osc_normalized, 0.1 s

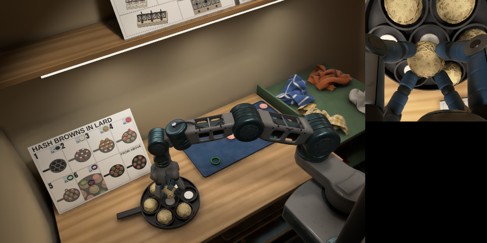R 439 493 86, 0 -1 -100, 84 54 -1, 43, tips 0 -31 156, 31 0 157, 0 31 157, -31 0 157. Base. Camera -227 685 1024, 69 -30 -66, -47 -88 -9

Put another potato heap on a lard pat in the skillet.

[0.000, 0.004, -0.001, 0.000, 0.000, 0.000, 0.65, 0.000, 0.000, 0.000, 0.000, 0.000, 0.000, 0.000, 0.000, 0.000, 0.000, 0.000, 0.000, 0.000, 0.000, 0.000]
